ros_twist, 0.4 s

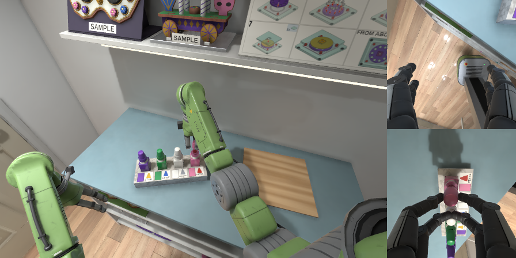R 580 -86 195, 0 0 -100, -100 3 0, 21, tips 19 -19 146, 18 18 146, -18 6 142, -18 -7 142. L 395 334 150, 0 0 -100, 0 -100 0, 126, tips 18 74 147, 18 -74 147, -18 -74 147, -18 74 147. Base. Head -10 45. Camera 114 -13 759, 70 -12 -71, -17 -99 0

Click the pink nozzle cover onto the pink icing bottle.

right_twist: {linear: {x: -0.001, y: 0.005, z: -0.020}, angular: {x: 0.00, y: 0.00, z: 0.00}}
right_gripper: {position: 0.005}
right_thumb: {thumb_x: 0.000, thumb_y: 0.030, thumb_z: -0.016}
right_index: {index_x: 0.000, index_y: -0.040, index_z: -0.024}
right_middle: {middle_x: 0.000, middle_y: -0.040, middle_z: -0.022}
right_ring: {ring_x: 0.000, ring_y: 0.039, ring_z: -0.022}
left_twist: {linear: {x: 0.000, y: 0.000, z: 0.000}, angular: {x: 0.00, y: 0.00, z: 0.00}}
left_gripper: {position: 0.126}
left_thumb: {thumb_x: 0.000, thumb_y: 0.000, thumb_z: 0.000}
left_index: {index_x: 0.000, index_y: 0.000, index_z: 0.000}
left_middle: {middle_x: 0.000, middle_y: 0.000, middle_z: 0.000}
left_ring: {ring_x: 0.000, ring_y: 0.000, ring_z: 0.000}
cmd_vel: {linear: {x: 0.000, y: 0.000}, angular: {z: 0.000}}
head: {pan: 0.00, tilt: 0.00}
